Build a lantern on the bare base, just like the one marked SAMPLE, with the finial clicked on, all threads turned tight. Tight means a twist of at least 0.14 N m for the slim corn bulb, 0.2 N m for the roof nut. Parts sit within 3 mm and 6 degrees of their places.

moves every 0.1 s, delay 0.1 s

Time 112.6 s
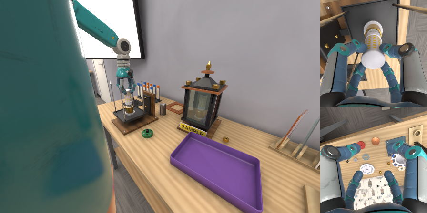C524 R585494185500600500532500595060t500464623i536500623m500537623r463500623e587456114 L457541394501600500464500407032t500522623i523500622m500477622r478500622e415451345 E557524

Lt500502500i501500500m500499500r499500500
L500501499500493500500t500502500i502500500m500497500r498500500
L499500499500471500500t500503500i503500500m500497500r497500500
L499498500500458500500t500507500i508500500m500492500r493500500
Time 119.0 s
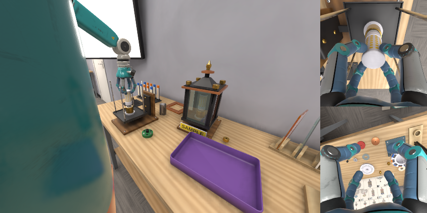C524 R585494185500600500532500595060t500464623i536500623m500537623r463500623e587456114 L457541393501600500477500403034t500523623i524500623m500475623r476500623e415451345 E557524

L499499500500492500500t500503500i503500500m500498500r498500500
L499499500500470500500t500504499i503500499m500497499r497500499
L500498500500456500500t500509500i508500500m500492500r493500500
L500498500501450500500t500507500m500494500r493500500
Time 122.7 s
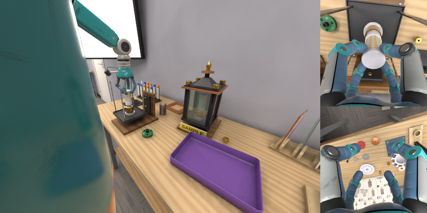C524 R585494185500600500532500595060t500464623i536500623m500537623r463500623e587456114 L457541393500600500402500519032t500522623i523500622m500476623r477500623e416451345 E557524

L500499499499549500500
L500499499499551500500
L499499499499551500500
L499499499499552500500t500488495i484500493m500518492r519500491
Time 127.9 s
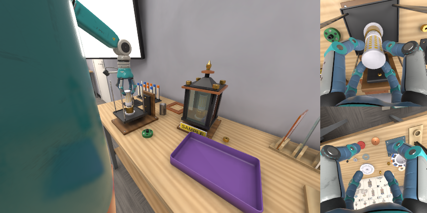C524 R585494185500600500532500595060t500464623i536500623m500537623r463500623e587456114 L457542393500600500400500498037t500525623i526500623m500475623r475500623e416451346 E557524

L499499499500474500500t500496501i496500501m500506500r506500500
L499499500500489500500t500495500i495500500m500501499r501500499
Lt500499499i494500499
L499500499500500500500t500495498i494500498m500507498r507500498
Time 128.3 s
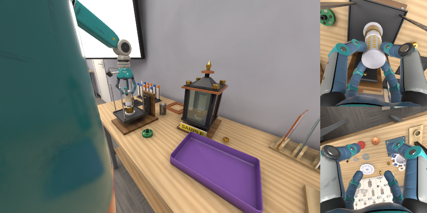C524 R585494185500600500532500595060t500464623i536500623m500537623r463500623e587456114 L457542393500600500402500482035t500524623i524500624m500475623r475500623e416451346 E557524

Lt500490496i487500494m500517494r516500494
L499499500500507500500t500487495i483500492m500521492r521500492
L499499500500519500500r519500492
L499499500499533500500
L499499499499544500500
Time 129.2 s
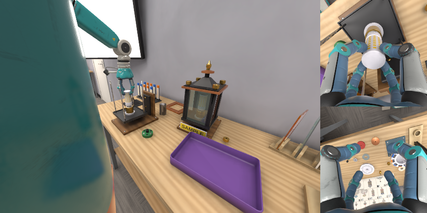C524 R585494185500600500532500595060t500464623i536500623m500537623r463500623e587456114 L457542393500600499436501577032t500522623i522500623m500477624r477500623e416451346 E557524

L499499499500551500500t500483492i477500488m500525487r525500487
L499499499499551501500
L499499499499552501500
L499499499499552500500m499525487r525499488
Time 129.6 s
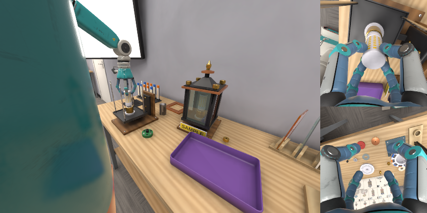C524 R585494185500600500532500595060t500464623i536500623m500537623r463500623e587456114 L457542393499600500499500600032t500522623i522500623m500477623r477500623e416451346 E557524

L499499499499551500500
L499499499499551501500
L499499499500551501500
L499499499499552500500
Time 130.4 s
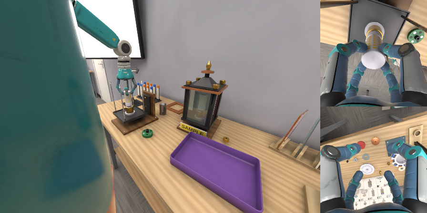C524 R585494185500600500532500595060t500464623i536500623m500537623r463500623e587456114 L457543393500600500600500503032t500522623i522500623m500477623r477500623e416451345 E557524

L499499499499553500500
L499499499499554500500
L499499499500553500500
L499499499500554501500i476499488m499524488r523499488
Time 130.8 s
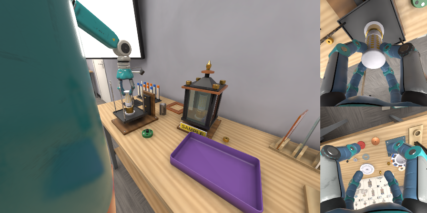C524 R585494185500600500532500595060t500464623i536500623m500537623r463500623e587456114 L457543393501600501566500424031t500523623i524500623m500478623r479500623e416451345 E557524

L500499500499554501500
L500499500499554500500
L500499499499548500500i474499487m499523489r521499490
L501499499499541500500
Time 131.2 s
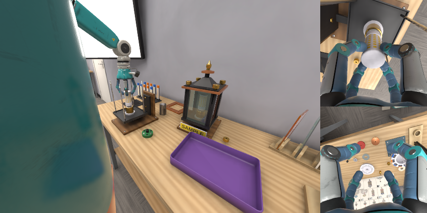C524 R585493185500600500532500595060t500464623i536500623m500537623r463500623e588456114 L456543394501600501496501400031t500523624i525500624m500479623r480500622e416451345 E557524

L501499498499529500500
L500499499500513500500
L500499499500505500500
hold
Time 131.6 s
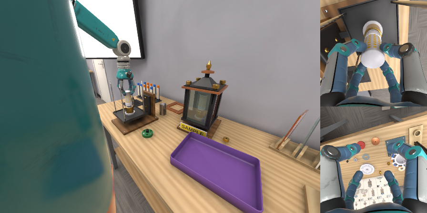C524 R585494185500600500532500595060t500464623i536500623m500537623r463500623e588456114 L456543394501600500473501404031t500523623i524500624m500478623r479500623e416451345 E557524

hold
Lt500491496i486500495m500513495r511500496
Lt500499500i499500500m500501500r501500500
Lt500502500i501500500m500499500r499500500
Lt500503500i502500500m500497500r497500500
Lt500504499i503500499m500497499r497500499
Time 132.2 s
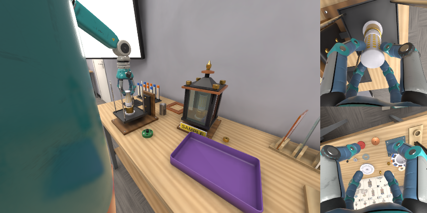C524 R585494185500600500532500595060t500464623i536500623m500537623r463500623e587456114 L456543393501600500471500404036t500525624i527500624m500475624r477500623e416451345 E557524

Lt500503500i503500500r496500500
Lt500502500i502500500m500498500r497500500
Lm500498500r497500500
L500498500t500506500i505500500m500493500r492500500
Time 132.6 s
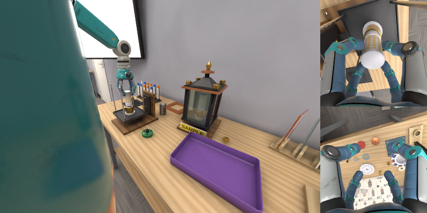C524 R585494185500600500532500595060t500464623i536500623m500537623r463500623e587456114 L457543393501600500471500404042t500528623i529500624m500473624r474500623e416451345 E557524

L500495500
L501486499t500496499i495500498m500505499r504500499
L502474497t500488497i485500495m500515496r514500496
L507466491500498500500t500495500i494500500m500506500r505500500
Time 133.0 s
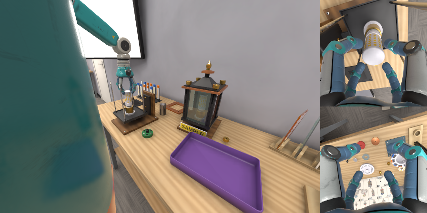C524 R585494185500600500532500595060t500464623i536500623m500537623r463500623e587456114 L457535392501600500471501404034t500524622i524500621m500477622r477500621e416447344 E557524

L516462481500496500500i500500501
L526469472500494500500t500496499i494500499m500507498r506500499e496486490
L532483465500492500500t500499501i500500501m500499501r500500501
L536495462500491500500t500495498i492500497m500508497r507500497
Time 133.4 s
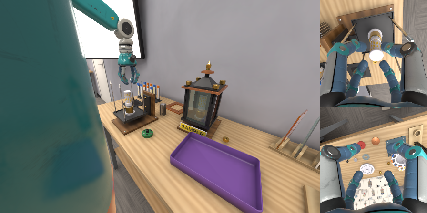C524 R585494185500600500532500595060t500464623i536500623m500537623r463500623e588456114 L470525379501600501481501402030t500523623i522500622m500479622r478500622e415441340 E557524

L536501462500491500500t500502501i503500501m500496501r497500501
L537503461500491500500
L537504462500491499500m500495502
L537504461500491499500
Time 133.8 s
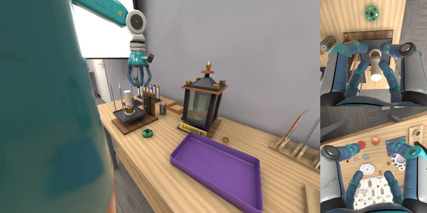C524 R585494185500600500532500595060t500464623i536500623m500537623r463500623e587456114 L486526362501600500494500400034t500524623i524500623m500476623r477500623e417449345 E557524

L536504461500491500500
L537504461500490499500
L537505462500490499500
L538505461500491500500e543541519
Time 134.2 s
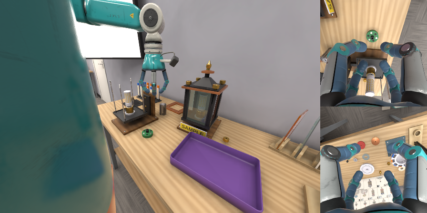C524 R585493185500600500532500595060t500464623i536500623m500537623r463500623e587456114 L501528346501600500506500400035t500524623i524500623m500476623r476500623e428468355 E557524

L537504462500491500500e549537514
L537503461500491499500e552535509
L537504461500491499500e556531504
L537505461500491499500
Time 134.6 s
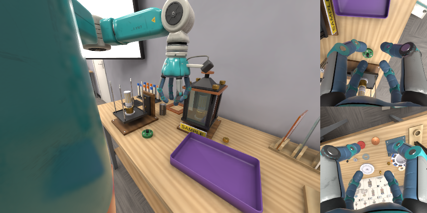C524 R585493185500600500532500595060t500464623i536500623m500537623r463500623e587456114 L519531326500600501521500402035t500524623i524500623m500476623r476500623e451483359 E557524

L537504461500490499500
L536504461500491500500e556512491
L537504460500491500500e555503489
L537503461500491499500e553503484
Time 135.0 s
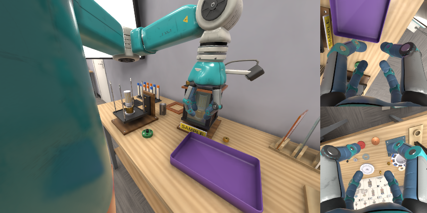C524 R585494185500600500532500595060t500464623i536500623m500537623r463500623e587456114 L533533311500600501533501406035t500524623i524500623m500476623r476500623e477489355 E557524

L537503460500491499500e551499481
L537504461499491499500e549497477
L537504462499491499500
L537503461500491499500
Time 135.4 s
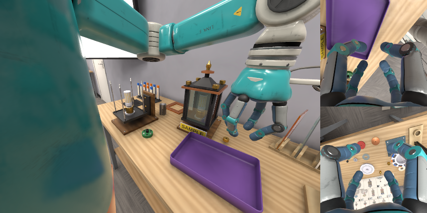C524 R585493185500600500532500595060t500464623i536500623m500537623r463500623e587456114 L550535293500600501546501411035t500524623i524500623m500476623r476500623e499489345 E557524

L536503461500492499500
L537504460500492500500
L537503461500491500500
L537503460500491499500
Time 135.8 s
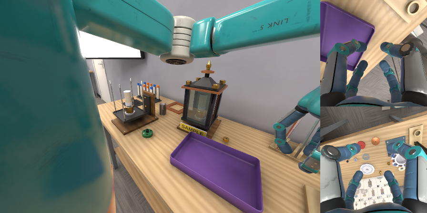C524 R585493185500600500532500595060t500464623i536500623m500537623r463500623e587456114 L566537275499600501557501418035t500524623i524500623m500476623r476500623e516490328 E557524

L535503462500492499500
L532503466500493499500
L526502471499494499500
L517501481499496499500
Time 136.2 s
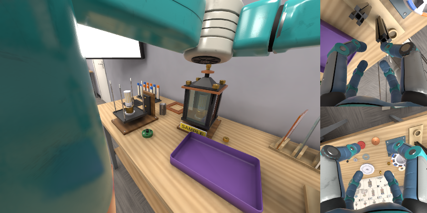C524 R585493185500600500532500595060t500464623i536500623m500537623r463500623e587456114 L580539260499600501566501425035t500524623i524500623m500476623r476500623e527489310 E557524

L506500493500498499500
hold
L499498500
hold
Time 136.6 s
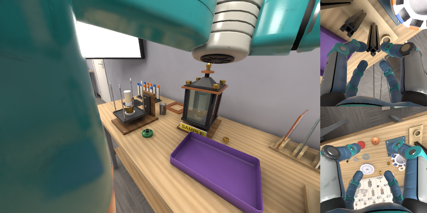C524 R585493185500600500532500595060t500464623i536500623m500537623r463500623e587456114 L582539258500600501567501426035t500524623i524500623m500476623r476500623e528488307 E557524

hold
L499508501500501500500t500496500i496500500m500505500r503500500
L499518501t500495500r504500500
L499520500t500495500i496500500m500506500
L500518499t500495500i495500500m500506500r504500500
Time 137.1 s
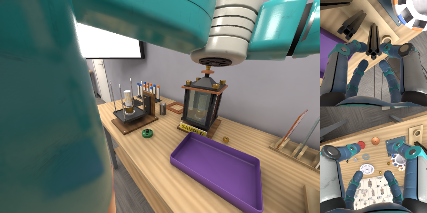C524 R585493185500600500532500595060t500464623i536500623m500537623r463500623e587456114 L582545259500600501567501426026t500520623i521500623m500480623r479500623e527491307 E557524

L499510499t500495500m500506500r504500500
L499502500t500495500i495500500m500506499r504500500
Lt500495500i495500500m500506499r504500500
Lt500500499i495500500m500501500r504500500
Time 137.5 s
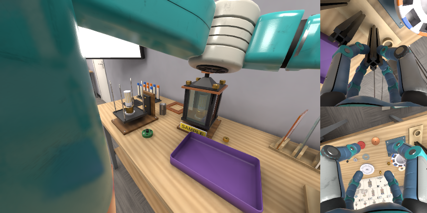C524 R585493185500600500532500595060t500464623i536500623m500537623r463500623e587456114 L582548259500600501567501426017t500515623i517500623m500485624r483500623e527493306 E557524

Lt500500499i495500500r504500500
Li500500499m500501499r505500500
Lt500486493i482500489m500520489r517500490
L500498499t500475484i467500474m500535473r532500475
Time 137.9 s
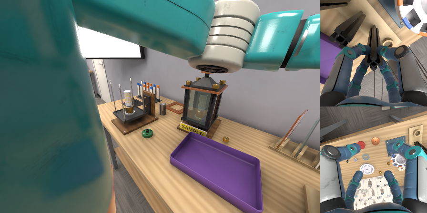C524 R585493185500600500532500595060t500464623i536500623m500537623r463500623e587456114 L582548259500600501567501426014t500514622i514500623m500486623r486500623e527493307 E557524

L500493499t500472480i462500467m500539466r536500467
L499487499t500477485i468500475m500533474r530500476
L499482500i469500476m500532475e501496501
L499479500
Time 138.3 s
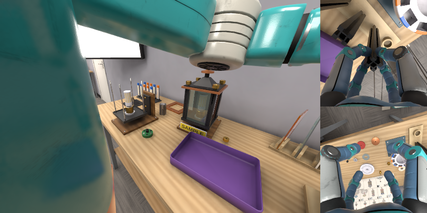C524 R585493185500600500532500595060t500464623i536500623m500537623r463500623e587456114 L582543258500600501567500426012t500513622i513500622m500487623r487500622e527491307 E557524

L499480500t500475482i466500471m500535470r533500472
L500482500t500472479i463500466m500538465r536500467
L500488500t500470476i460500461m500540460r538500462
hold
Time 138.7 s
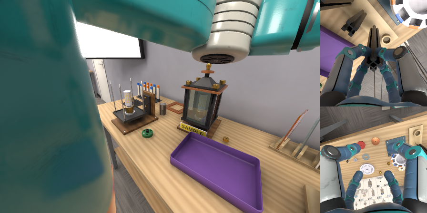C524 R585493185500600500532500595060t500464623i536500623m500537623r463500623e587456114 L582537259500600501567500426011t500512622i512500622m500487622r487500622e528488307 E557524

L499498499t500471477i461500462
hold
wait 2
L490494511
L481489523
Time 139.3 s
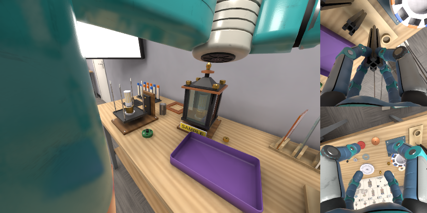C524 R585494185500600500532500595060t500464623i536500623m500537623r463500623e587456114 L581536260500600501567501426011t500512622i512500622m500488622r488500622e527488310 E557524

L474486532
L470484536
L469483538e475487542
L468482538501500500500e472483541
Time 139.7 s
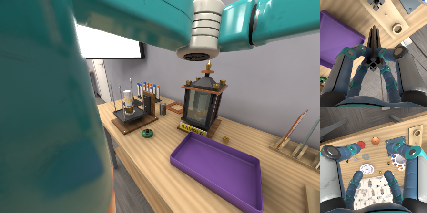C524 R585493185500600500532500595060t500464623i536500623m500537623r463500623e587456114 L569530276500600501567500425011t500512622i512500622m500488622r488500622e518485328 E557524

L467482539
L467483539
L468483539e464479533
L468483538e460477531
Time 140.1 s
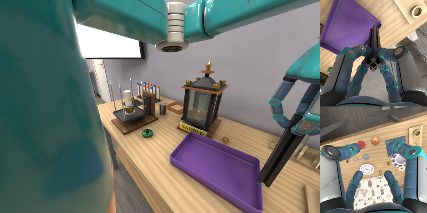C524 R585493185500600500532500595060t500464623i536500623m500537623r463500623e587456114 L557524291501600501567500426011t500512622i512500622m500488622r488500622e503478344 E557524

L468482538
L468483538
L468483539
L468482538
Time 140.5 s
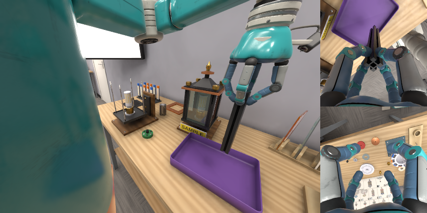C524 R585494185500600500532500595060t500464623i536500623m500537623r463500623e587456114 L543518309501600501567500426011t500512622i512500622m500488622r488500622e483473355 E557524

L468482538
L468483538
L468483538501499500500
L468482538
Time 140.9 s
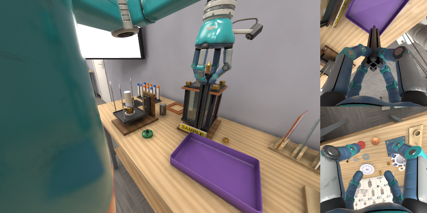C524 R585494185500600500532500595060t500464623i536500623m500537623r463500623e587456114 L527510329501600501567500426011t500512622i512500622m500488622r488500622e461467359 E557524

L468482538
L468482539
L469483538
L469483538500500501500
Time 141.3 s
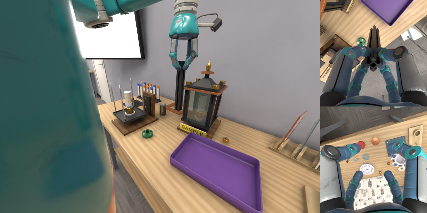C524 R585494185500600500532500595060t500464623i536500623m500537623r463500623e587456114 L515503344502600501567500426011t500512622i512500622m500488622r488500622e442460358 E557524

L469483538
L468482538
L468482538
L468482538
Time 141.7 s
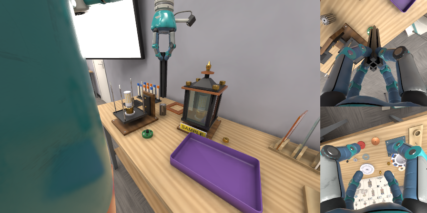C524 R585494185500600500532500595060t500464623i536500623m500537623r463500623e587456114 L502496362501600501567500426011t500512622i512500622m500488622r488500622e428454352 E557524

L468483539
L469483539
L469483538
L469484536
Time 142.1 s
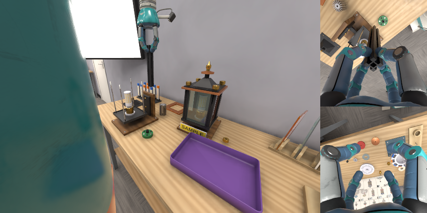C524 R585494185500600500532500595060t500464623i536500623m500537623r463500623e587456114 L487489382502600501567500426011t500512622i512500622m500488622r488500622e422450348 E557524

L474487531501499500500
L481491523
L490495512
hold
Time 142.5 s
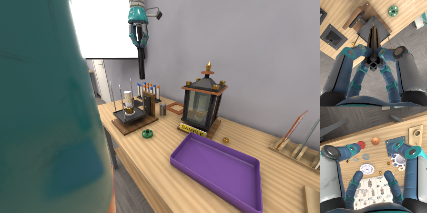C524 R585494185500600500532500595060t500464623i536500623m500537623r463500623e587456114 L478485392502600502568500427011t500512622i512500622m500488622r488500622e421450348 E557524

hold
hold
hold
hold
L500503498
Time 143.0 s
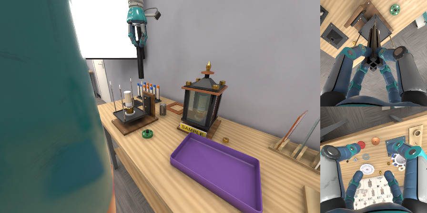C524 R585494185500600500532500595060t500464623i536500623m500537623r463500623e587456114 L478485392502600502568501427011t500512622i512500622m500488622r488500622e421450348 E557524

L500507497
L500507498
L500505499
L500504500
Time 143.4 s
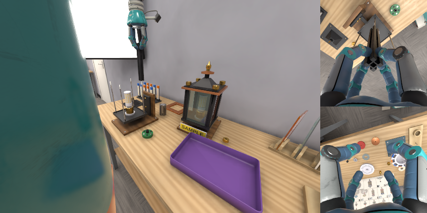C524 R585494185500600500532500595060t500464623i536500623m500537623r463500623e587456114 L478488392502600502568501427011t500512622i512500622m500488622r488500622e420449347 E557524

L500504500
hold
hold
Lt500471478m501540461r538500461
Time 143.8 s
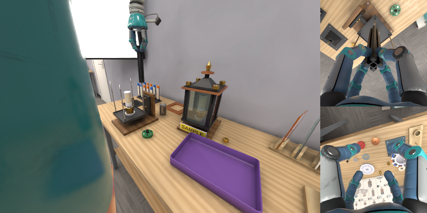C524 R585494185500600500532500595060t500464623i536500623m500537623r463500623e587456114 L478490392502600502568501427011t500512622i512500622m500488622r488500622e420449347 E557524

hold
L499501499
L499513499
L500526500
L500537500
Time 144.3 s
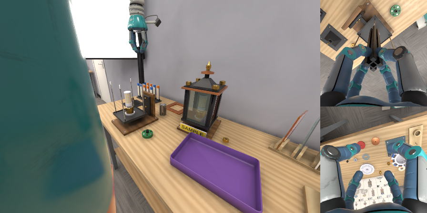C524 R585494185500600500532500595060t500464623i536500623m500537623r463500623e587456114 L478494392502600502568501427011t500512622i512500622m500488622r488500622e419449347 E557524

L500542500500501500500
L499544500
L499545499
L500545499
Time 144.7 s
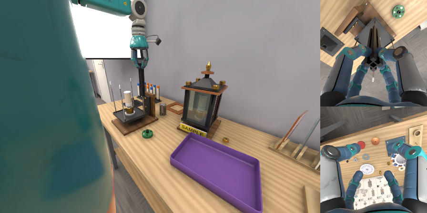C524 R585494185500600500532500595060t500464623i536500623m500537623r463500623e587456114 L479514392501600502568501426011t500512622i512500622m500488622r488500622e419452348 E557524

L500543500
L500537499
L500529499
L501519499
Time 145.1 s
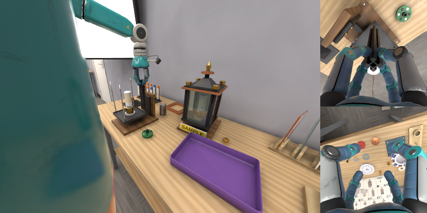C524 R585494185500600500532500595060t500464623i536500623m500537623r463500623e587456114 L478532392501600502568501427011t500512622i512500622m500488622r488500622e421457350 E557524

L501511499m501540461
L500504499m501540460
Lm501540460
L500499499m501540460
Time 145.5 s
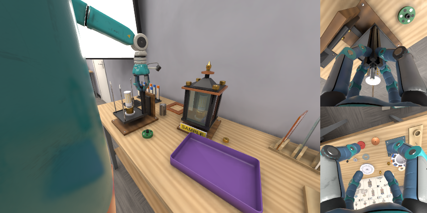C524 R585494185500600500532500595060t500464623i536500623m500537623r463500623e587456114 L479537392502600502568501427011t500512622i513500622m500488622r488500622e421458351 E557524

Lm501540461
L500500499t500478485i467500474m501534473r532500473
Lt500492496i487500493m501513493r513500493
Lt500501500i501500500m500499500r499500500
Lt500502500i502500500m500498500r498500500
L500500499
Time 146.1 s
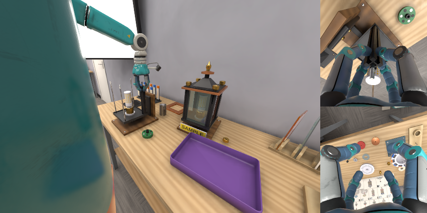C524 R585494185500600500532500595060t500464623i536500623m500537623r463500623e587456114 L479537392502600503568501427016t500515622i515500623m500485623r485500622e421459351 E557524

L500500499
Lt500503500i503500500m500498500r497500500
L500496499t500510500i509500500m500491499r492500500
L500492500t500508501i510500500m500490500r491500501
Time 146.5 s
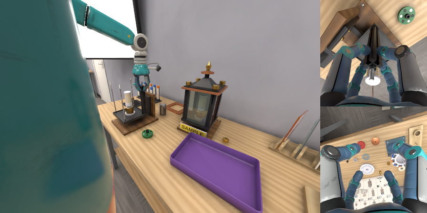C524 R585494185500600500532500595060t500464623i536500623m500537623r463500623e587456114 L479537392501600502568501426020t500516622i517500623m500483623r483500622e421459351 E557524

L499480500i507500501m500492500r494500501
L500469498t500502501i503500501m500497501
L508466491
L517470482m500501500
